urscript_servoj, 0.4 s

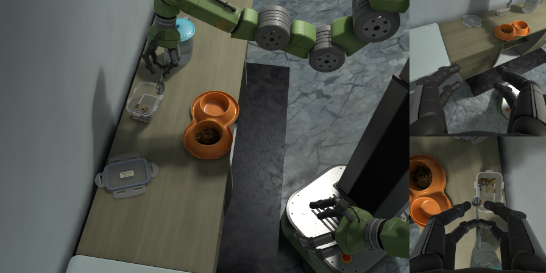R joints 44 34 64 18 69 -138 68, 541 -552 153, 26 11 -96, 58 -81 7, 22, tips 18 -19 146, 18 19 147, -18 6 143, -18 -7 142. L joints 10 4 72 60 114 -151 104, 560 101 227, 25 -68 -69, -94 -34 -1, 64, tips 18 40 147, 18 -40 147, -18 -40 146, -18 40 146. Torso joints 692. Camera 969 273 1128, -33 -46 -82, -81 59 0
servoj([0.7726, 0.5924, 1.1125, 0.3096, 1.1963, -2.4088, 1.1831]) # right
rq_move(211) # right
set_thumb([0.018, -0.019, 0.146]) # right
set_index([0.018, 0.019, 0.147]) # right
set_middle([-0.018, 0.006, 0.143]) # right
set_ring([-0.018, -0.007, 0.142]) # right
servoj([0.1804, 0.0665, 1.2618, 1.0491, 1.9967, -2.6375, 1.8088]) # left
rq_move(125) # left
set_thumb([0.018, 0.040, 0.147]) # left
set_index([0.018, -0.040, 0.147]) # left
set_middle([-0.018, -0.040, 0.146]) # left
set_ring([-0.018, 0.040, 0.146]) # left
set_torso([0.692])

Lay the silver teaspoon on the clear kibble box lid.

servoj([0.8537, 0.7565, 0.9040, 0.3027, 1.2088, -2.3059, 1.0934]) # right
set_thumb([0.018, -0.019, 0.147]) # right
set_middle([-0.018, -0.012, 0.132]) # right
set_ring([-0.018, 0.012, 0.131]) # right
servoj([0.1834, 0.0637, 1.2757, 1.0338, 1.9953, -2.6348, 1.8027]) # left
rq_move(124) # left
set_middle([-0.018, -0.041, 0.146]) # left
set_ring([-0.018, 0.041, 0.146]) # left
set_torso([0.691])
